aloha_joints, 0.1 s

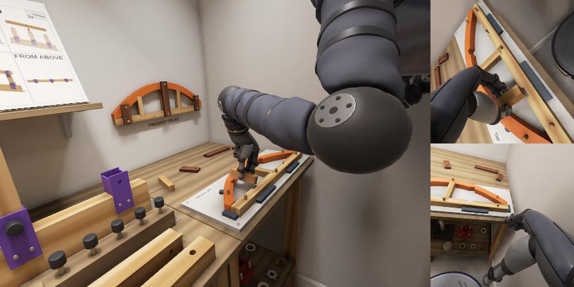R joints -20 7 -35 136 10 -75 11, 268 37 131, -16 34 -93, 86 51 4, 96, tips 15 -12 123, 21 106 124, 4 106 125, -13 107 122, -28 104 102. L joints -46 14 42 130 54 -80 -60, 185 412 68, -15 23 -96, -78 57 26, 16, tips 15 -32 125, 24 -63 125, 6 -62 126, -10 -42 56, -22 -42 51. Torso joints 758. Camera -375 466 327, 96 4 -28, 2 -100 -7
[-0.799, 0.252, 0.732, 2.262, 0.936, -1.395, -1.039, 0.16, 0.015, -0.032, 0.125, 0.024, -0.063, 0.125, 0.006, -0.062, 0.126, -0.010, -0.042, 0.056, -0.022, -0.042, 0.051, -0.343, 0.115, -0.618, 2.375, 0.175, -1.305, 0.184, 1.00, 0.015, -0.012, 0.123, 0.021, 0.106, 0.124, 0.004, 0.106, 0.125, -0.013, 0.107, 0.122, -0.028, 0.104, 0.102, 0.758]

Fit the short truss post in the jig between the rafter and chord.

[-0.796, 0.260, 0.726, 2.250, 0.941, -1.397, -1.047, 0.01, 0.016, -0.044, 0.121, 0.023, -0.059, 0.124, 0.006, -0.056, 0.123, -0.010, -0.042, 0.056, -0.021, -0.042, 0.051, -0.343, 0.114, -0.618, 2.374, 0.175, -1.305, 0.184, 1.00, 0.015, -0.012, 0.123, 0.021, 0.106, 0.124, 0.004, 0.106, 0.125, -0.013, 0.107, 0.122, -0.028, 0.104, 0.102, 0.758]
